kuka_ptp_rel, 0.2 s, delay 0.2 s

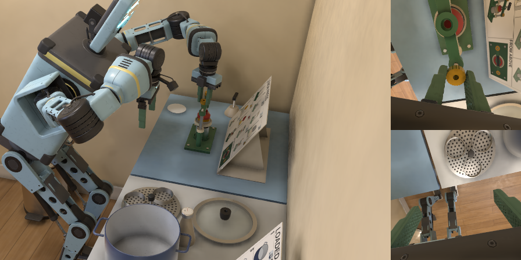R joints 150 52 -85 118 -59 106 -108, 385 -226 329, 0 0 -100, 0 -100 0, 110. L joints 141 29 -100 92 109 -90 128, 525 125 229, 0 -1 -100, 91 -41 0, 27. Torso joints 369. Base. Camera 713 -1543 1132, -11 84 -53, 98 18 9

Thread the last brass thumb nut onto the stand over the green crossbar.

L: PTP_REL {A1 -0.90, A2 -0.12, A3 -0.28, A4 0.49, A5 -0.81, A6 0.87, A7 0.48}
L: GRIP(21.6)
